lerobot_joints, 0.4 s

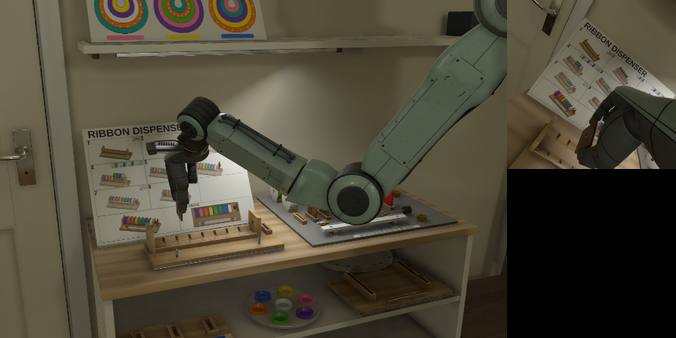R joints -31 28 89 -31 -87 43, 690 246 127, 8 -4 -100, 94 -32 9, 28, tips 20 24 148, 20 89 150, 8 54 75, -14 52 67. Torso joints 672. Base. Camera -320 851 542, 74 -61 -28, -64 -77 0
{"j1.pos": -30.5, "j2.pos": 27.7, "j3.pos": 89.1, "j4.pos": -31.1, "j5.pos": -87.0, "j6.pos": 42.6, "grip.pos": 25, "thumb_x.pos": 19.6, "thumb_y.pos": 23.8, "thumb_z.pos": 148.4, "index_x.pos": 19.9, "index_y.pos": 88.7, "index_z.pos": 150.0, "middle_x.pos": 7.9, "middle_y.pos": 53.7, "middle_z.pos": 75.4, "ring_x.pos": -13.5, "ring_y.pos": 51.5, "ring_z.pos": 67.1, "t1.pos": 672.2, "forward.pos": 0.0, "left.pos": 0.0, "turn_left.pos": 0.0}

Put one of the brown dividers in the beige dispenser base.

{"j1.pos": -33.3, "j2.pos": 29.2, "j3.pos": 79.6, "j4.pos": -33.0, "j5.pos": -80.8, "j6.pos": 49.4, "grip.pos": 11, "thumb_x.pos": 20.5, "thumb_y.pos": 36.3, "thumb_z.pos": 146.4, "index_x.pos": 20.7, "index_y.pos": 76.9, "index_z.pos": 147.4, "middle_x.pos": 7.9, "middle_y.pos": 52.9, "middle_z.pos": 76.1, "ring_x.pos": -13.5, "ring_y.pos": 50.7, "ring_z.pos": 67.6, "t1.pos": 672.2, "forward.pos": 0.0, "left.pos": 0.0, "turn_left.pos": 0.0}
